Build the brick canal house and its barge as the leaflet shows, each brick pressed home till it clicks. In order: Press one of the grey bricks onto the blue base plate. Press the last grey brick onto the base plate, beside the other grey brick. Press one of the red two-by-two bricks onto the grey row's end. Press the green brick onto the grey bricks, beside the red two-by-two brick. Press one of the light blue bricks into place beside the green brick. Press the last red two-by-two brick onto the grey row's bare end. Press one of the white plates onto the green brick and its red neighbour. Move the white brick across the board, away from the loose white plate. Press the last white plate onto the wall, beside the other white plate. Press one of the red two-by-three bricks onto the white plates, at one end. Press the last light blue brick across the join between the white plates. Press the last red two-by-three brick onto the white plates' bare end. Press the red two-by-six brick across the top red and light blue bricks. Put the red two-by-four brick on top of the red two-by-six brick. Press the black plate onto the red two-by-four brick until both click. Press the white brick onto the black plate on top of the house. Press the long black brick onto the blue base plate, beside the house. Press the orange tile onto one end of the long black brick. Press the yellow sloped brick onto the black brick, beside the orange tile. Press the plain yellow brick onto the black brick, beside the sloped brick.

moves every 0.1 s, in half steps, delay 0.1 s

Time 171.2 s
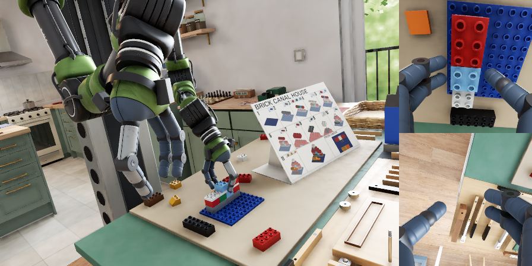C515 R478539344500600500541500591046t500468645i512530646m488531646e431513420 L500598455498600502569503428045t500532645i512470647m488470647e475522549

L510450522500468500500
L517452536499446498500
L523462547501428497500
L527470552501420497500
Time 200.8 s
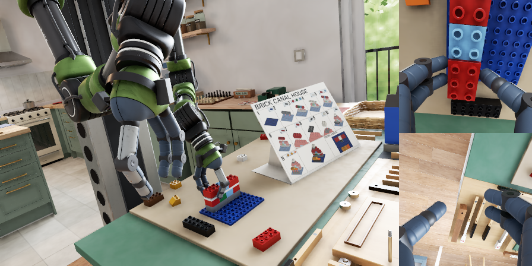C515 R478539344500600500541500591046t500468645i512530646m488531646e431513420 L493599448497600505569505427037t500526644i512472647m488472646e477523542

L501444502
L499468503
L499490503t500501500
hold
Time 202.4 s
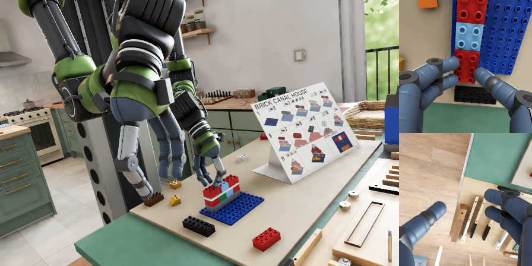C515 R478539344500600500541500591046t500468645i512530646m488531646e431513420 L493591448497600505569505427016t500518645i512485647m488485647e477522544

Lt500496500i500505500m500505500
Lt500496500i500505500m500505500
Lt500496500i500505500m500505500
L499502503t500496501i500506500m500505500
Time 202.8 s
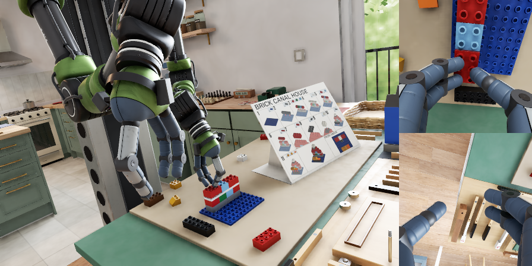C515 R478539344500600500541500591046t500468645i512530646m488531646e431513420 L493591448497600505569505427006t500513645i512490647m488491647e477522544

L499504503t500496501m500505500
L499510503t500495500
L499516503m500501500
L497526503t500493497i500506498m500505498
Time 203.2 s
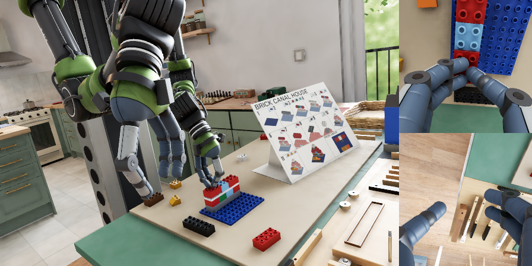C515 R478539344500600500541500591046t500468645i512530646m488531646e431513420 L493591448498600505569505427000t500508645i512495647m488496647e477522544

L498532505t500487493i500512494m500511494
L496536508t500480489i500517491m500517491
L497538510t500481489i500518490m500518490
L497536510t500484491
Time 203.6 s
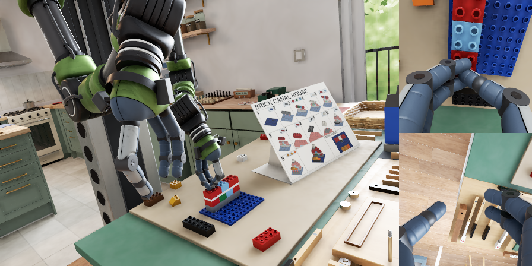C515 R478539344500600500541500591046t500468645i512530646m488531646e431513420 L493594448498600504569505427000t500500641i512499644m488499644e477522543

L500530506t500487493i500514493m500513494
L500520506
L501508504t500486492i500514493m500513494
L501494504t500485492m500514494
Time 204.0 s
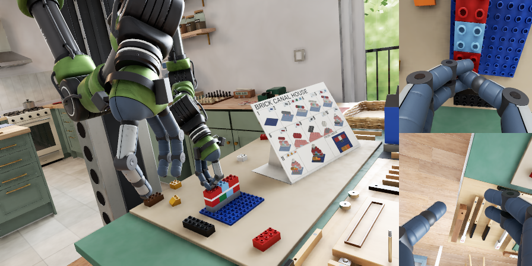C515 R478539344500600499541500591046t500468645i512530646m488531646e431513420 L492594448497600504569505427000t500500641i512501644m488500643e477523543

L499480504t500486492
L500478506t500489494i500512494m500511494
L498484505t500490495i500511495m500511495
Lt500489494i500512494m500511494
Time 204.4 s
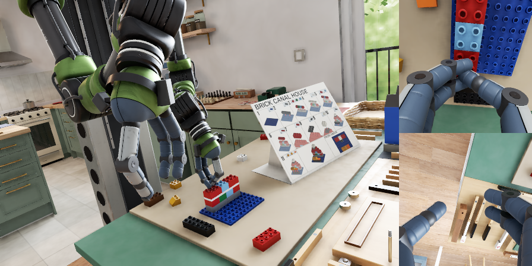C515 R479539344500600500541500591046t500468645i512530646m488531646e431513420 L493591448497600505569506427000t500500641i512499645m488500645e477523544

Li500513493m500512493
Lt500487493m500513493
Lt500487492i500514492m500514492
L495500498t500492496i500510495m500509495
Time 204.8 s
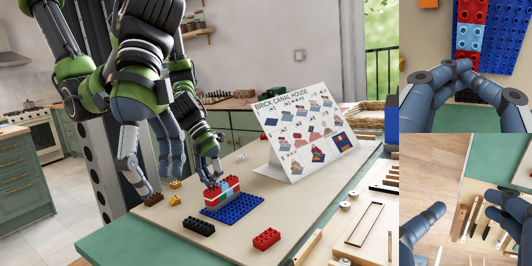C515 R478539344500600500541500591046t500468645i512530646m488531646e431513420 L493591448497600505569505427000t500500641i512499645m488500645e477522544

L490502495t500498499i500504498m500504498
L490508495t500504502i500499500m500499500
L493516498t500506502i500498501m500498501
L498526501
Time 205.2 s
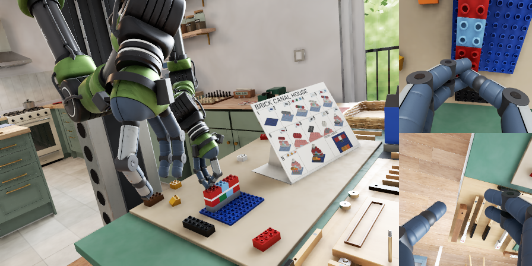C515 R478539344500600500541500591046t500468645i512530646m488531646e431513420 L491592447497600505569505427000t500502642i512498646m488498645e478523543

L499532503i500499500
L499540504m500498501
L498548507t500502501i500501500m500499500
L499548509
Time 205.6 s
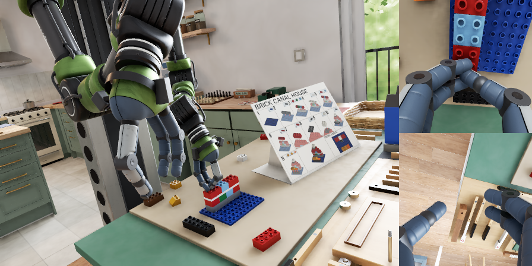C515 R478538344500600499541500591046t500468645i512530646m488531646e431513420 L491594447498600504569504427000t500502641i512499644m488499644e478522542

L499544509m500500501
L501528508t500502503
L501510508i500499502m500499502
L500494506i500500502
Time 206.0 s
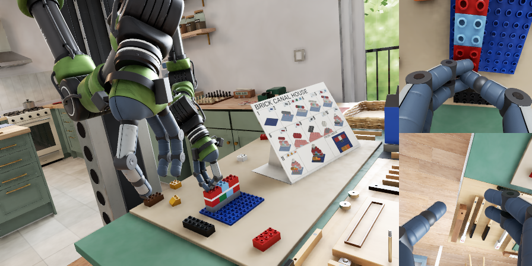C515 R478539344500600499541500591046t500468645i512530646m488531646e431513420 L491594447498600504569504427000t500502640i512500644m488500643e478523542

L500480506i500501501m500500502
L498480507t500501502
L498484507m500503499
Lt500499500i500503498
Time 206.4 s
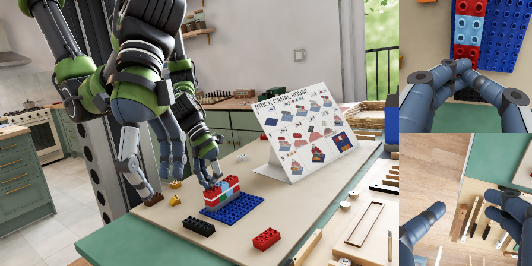C515 R479539344500600500541500591046t500468645i512530646m488531646e431513420 L491591447497600505569506427000t500503643i512498646m488498646e478523543

Lt500498499m500504498
Lt500497499i500504498
Lt500496498i500505497m500505497
Li500506497m500506497
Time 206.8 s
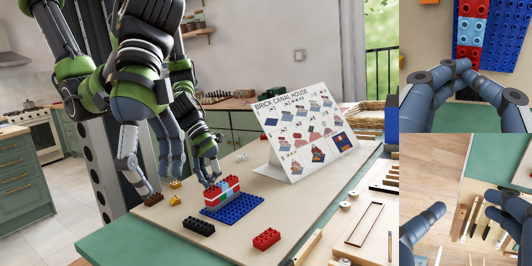C515 R478539344500600500541500591046t500468645i512530646m488531646e431513420 L491591448497600505569505427000t500502642i512498646m488498646e478523543

Lt500498500i500504498m500504498
L499500503t500504502i500499500m500499500
hold
hold
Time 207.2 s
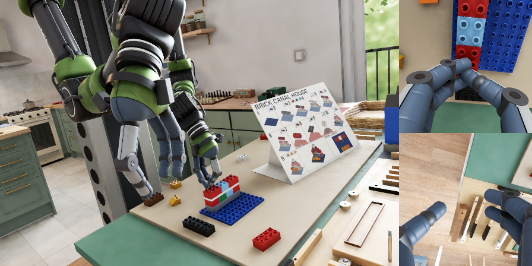C515 R478539344500600500541500591046t500468645i512530646m488531646e431513420 L491591447497600505569505427000t500502643i512498646m488497646e478523543

L500500500
Lt500503501
hold
Lt500506501i500497500m500497500
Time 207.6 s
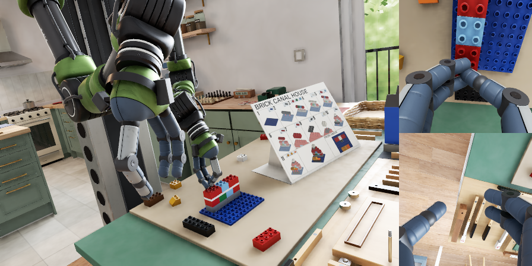C515 R478539344500600500541500591046t500468645i512530646m488531646e431513420 L491591447497600505569505427000t500503643i512497646m488497646e478523543

Lt500516503i500486502m500486502
Lt500525503i500476502m500476502
Lt500526502i500474501m500474501
hold
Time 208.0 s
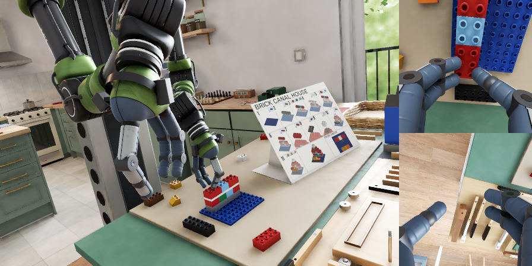C515 R478539344500600500541500591046t500468645i512530646m488531646e431513420 L491591447497600505569505427021t500521645i512482648m488482648e478523543

Li500490499m500490499
hold
hold
L500494513500494500500t500499500
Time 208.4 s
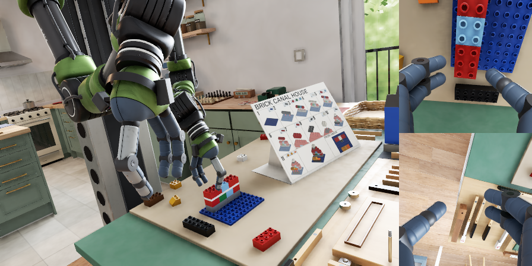C515 R478539344500600500541500591046t500468645i512530646m488531646e431513420 L491591447497600505569505427047t500533646i512469647m488468647e478523543

L504484528500486500500i500501500m500501500
L508476552500476500500
L514472576500466500500
L517472591500458500500
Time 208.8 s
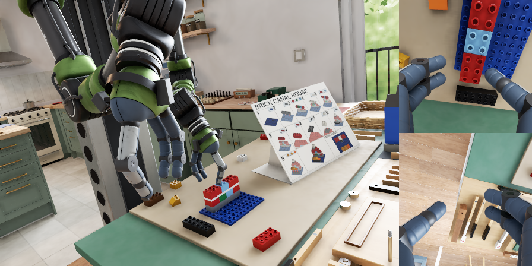C515 R478539344500600500541500591046t500468645i512530646m488531646e431513420 L492588453497600505575506434046t500532646i512469647m488469647e478522546

L518470600502454499500
L518470600502452499500
L518470600502454499500
L517472598502454499500
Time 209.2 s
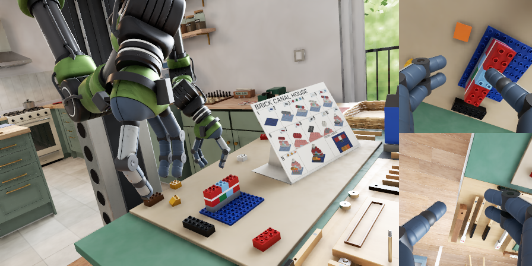C515 R478539344500600500541500591046t500468645i512530646m488531646e431513420 L496583470495600504590506458046t500532646i512469647m488469647e476519559

L517472598504454501500
L521472596504452501500
L524472593504454501500
L529474589507454502500
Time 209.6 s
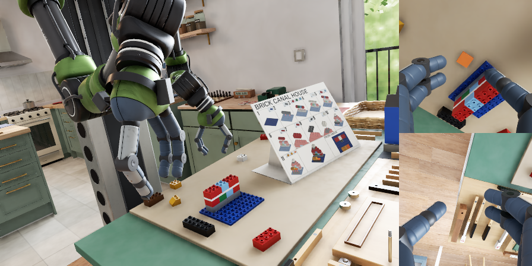C515 R479539344500600500541500591046t500468645i512530646m488531646e431513420 L499578487494600504599507485046t500532646i512469647m488469647e473514571

L534476584510454503500
L540478577510454505500
L544480571512456504500
L549480568514456504500
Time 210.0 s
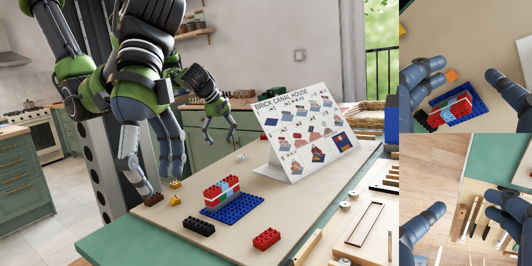C515 R479539344500600500541500591046t500468645i512530646m488531646e431513420 L505574501490599506599509513046t500532646i512469647m488469647e462511575

L554480564517456505500
L559482560517456505500
L562484557519458506500
L566486555519458506500
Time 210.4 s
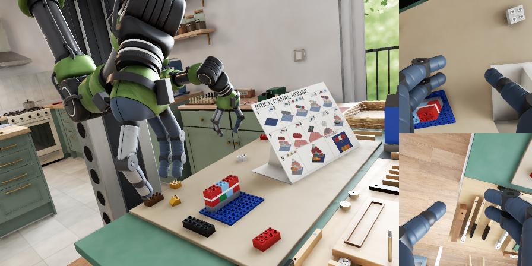C515 R478539344500600500541500591046t500468645i512530646m488531646e431513420 L515571512484598511591510540046t500532646i512469647m488469647e450513565

L571488558521458505500
L573490563520458503500
L576494573522458501500
L579500587518460498500
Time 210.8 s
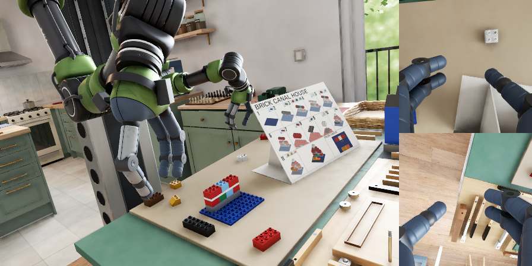C515 R479539344500600500541500591046t500468645i512530646m488531646e431513420 L527569523477596517577507563046t500532646i512469647m488469647e452518548

L579506599515462495500
L576514609509466490500
L569522613504472486500
L563530618500478483500
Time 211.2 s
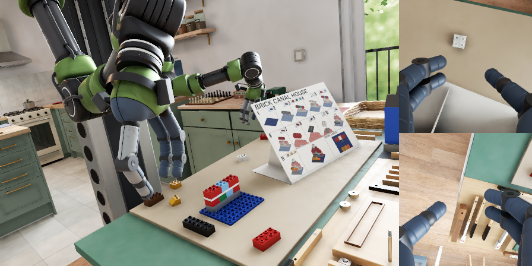C515 R479539344500600500541500591046t500468645i512530646m488531646e431513420 L541570540475595519560500580046t500532646i512469647m488469647e459521537

L557534620496482482500
L553536621495484480500
L553536621493486481500
L555536621493486481500
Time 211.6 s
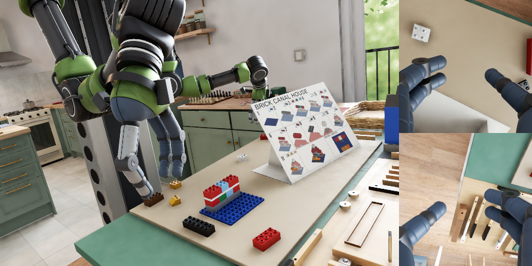C515 R479539344500600500541500591046t500468645i512530646m488531646e431513420 L551576561482598513550498587046t500532646i512469647m488469647e465522531

L555536621492484482500
L557536620492484482500
L555536621492484482500
L554538617492484484500
